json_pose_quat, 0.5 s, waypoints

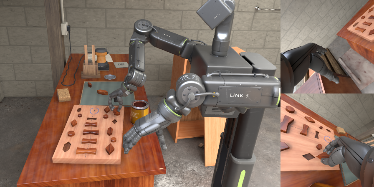R 469 -97 76, 0 0 -100, 89 -45 0, 17, tips 13 23 105, 20 53 106, 5 54 105, -8 34 48, -18 34 43. L 353 447 272, 0 0 -100, -100 0 0, 81, tips 13 10 103, 18 -89 104, 3 -90 105, -11 -90 102, -24 -88 86. Base. Camera 393 1040 720, -3 -90 -44, -100 1 4
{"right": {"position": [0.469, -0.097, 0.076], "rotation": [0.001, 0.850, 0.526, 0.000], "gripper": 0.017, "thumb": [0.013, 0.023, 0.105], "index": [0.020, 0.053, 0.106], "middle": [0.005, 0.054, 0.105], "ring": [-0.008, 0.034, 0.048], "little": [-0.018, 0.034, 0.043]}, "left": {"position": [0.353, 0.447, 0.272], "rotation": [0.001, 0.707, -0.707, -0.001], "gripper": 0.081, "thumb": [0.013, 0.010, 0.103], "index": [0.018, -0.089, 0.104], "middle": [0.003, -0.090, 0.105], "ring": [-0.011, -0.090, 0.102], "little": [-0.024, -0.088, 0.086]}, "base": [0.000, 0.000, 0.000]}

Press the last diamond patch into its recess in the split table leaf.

{"right": {"position": [0.468, -0.054, 0.052], "rotation": [-0.002, 0.861, 0.508, 0.003], "gripper": 0.003, "thumb": [0.015, 0.036, 0.102], "index": [0.019, 0.047, 0.104], "middle": [0.005, 0.049, 0.103], "little": [-0.018, 0.034, 0.044]}, "left": {"rotation": [0.002, 0.707, -0.707, 0.000]}}
